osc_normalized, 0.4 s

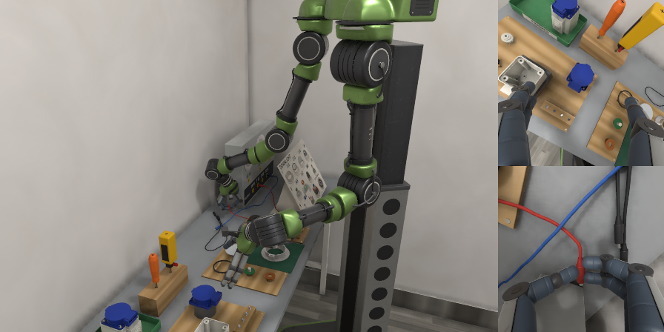R 389 -434 28, 3 -12 -99, 100 8 2, 4, tips 0 -11 128, 12 10 130, -12 10 130. L 454 242 211, 51 -20 -84, -8 -98 19, 126, tips 0 75 145, 12 -74 147, -12 -74 147. Base. Camera 519 1209 921, -13 -92 -38, -99 14 -2

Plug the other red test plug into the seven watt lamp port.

[0.004, -0.001, 0.001, 0.000, 0.000, 0.000, 1.00, 0.000, 0.000, 0.000, 0.000, 0.000, 0.000, 0.000, 0.000, 0.000, 0.000, 0.000, 0.000, 0.000, 0.000, 0.000, -1.00, 0.000, 0.000, 0.000, 0.000, 0.000, 0.000, 0.000, 0.000, 0.000, 0.000, 0.000, 0.000]
